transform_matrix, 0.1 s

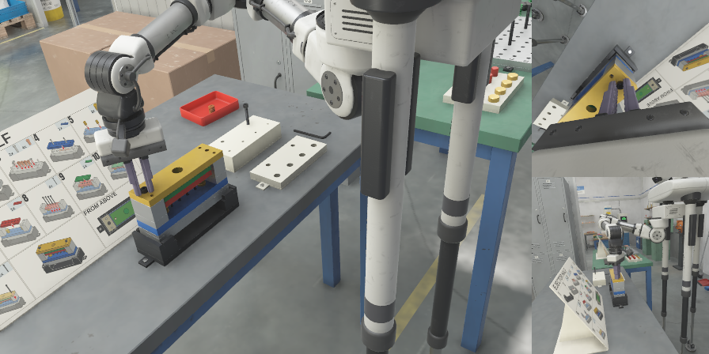R 555 239 159, 1 0 -100, 53 85 0, 12. Base. Camera -157 702 698, 55 -62 -56, -79 -61 -10
matrix: -0.849 0.529 0.006 0.555 0.529 0.849 -0.001 0.239 -0.006 0.003 -1.000 0.159; gripper: 0.012
base: 0.000 0.000 0.000

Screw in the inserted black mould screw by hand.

matrix: -0.608 0.794 0.001 0.554 0.794 0.608 -0.005 0.240 -0.005 -0.002 -1.000 0.159; gripper: 0.022
